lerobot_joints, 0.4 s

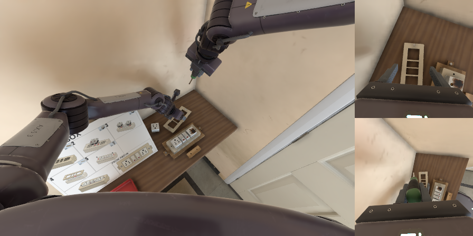R joints 126 13 -133 91 -41 10 -155, 621 -36 368, 43 14 -89, -47 -80 -36, 29. L joints 64 20 -100 63 -33 -16 -89, 616 39 66, 40 -26 -88, -55 -83 0, 86. Torso joints 927. Base. Head 4 57. Camera 129 5 774, 55 4 -84, 7 -100 0
{"right_j1.pos": 125.7, "right_j2.pos": 12.6, "right_j3.pos": -132.5, "right_j4.pos": 91.2, "right_j5.pos": -41.3, "right_j6.pos": 10.0, "right_j7.pos": -154.9, "right_grip.pos": 26, "left_j1.pos": 64.2, "left_j2.pos": 19.5, "left_j3.pos": -99.6, "left_j4.pos": 62.6, "left_j5.pos": -32.8, "left_j6.pos": -15.8, "left_j7.pos": -89.4, "left_grip.pos": 78, "t1.pos": 926.6, "forward.pos": 0.0, "left.pos": 0.0, "turn_left.pos": 0.0, "pan.pos": 4.0, "tilt.pos": 56.6}

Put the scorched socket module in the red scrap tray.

{"right_j1.pos": 125.8, "right_j2.pos": 12.6, "right_j3.pos": -132.5, "right_j4.pos": 91.3, "right_j5.pos": -41.3, "right_j6.pos": 10.0, "right_j7.pos": -154.8, "right_grip.pos": 0, "left_j1.pos": 66.4, "left_j2.pos": 21.5, "left_j3.pos": -99.9, "left_j4.pos": 75.0, "left_j5.pos": -37.3, "left_j6.pos": -20.0, "left_j7.pos": -88.3, "left_grip.pos": 49, "t1.pos": 926.6, "forward.pos": 0.0, "left.pos": 0.0, "turn_left.pos": 0.0, "pan.pos": 4.0, "tilt.pos": 56.6}
